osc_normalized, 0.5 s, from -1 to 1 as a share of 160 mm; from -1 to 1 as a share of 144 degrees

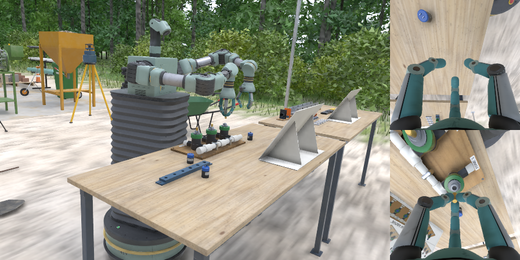R 447 78 165, 0 0 -100, -19 98 0, 6, tips 0 -11 146, 9 5 146, -9 6 146. L 499 333 183, 0 0 -100, -96 -28 0, 42, tips 0 29 147, 25 -15 146, -25 -15 147. Base. Camera 922 -1572 484, -36 90 -24, 92 38 6

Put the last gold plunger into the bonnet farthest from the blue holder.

[-0.008, -0.009, -0.054, 0.000, 0.000, 0.000, 1.00, 0.000, 0.000, 0.000, 0.000, 0.000, 0.000, 0.000, 0.000, 0.000, 0.000, 0.000, 0.000, 0.000, 0.000, 0.000, 0.40, 0.000, 0.000, 0.000, 0.000, 0.000, 0.000, 0.000, 0.000, 0.000, 0.000, 0.000, 0.000]
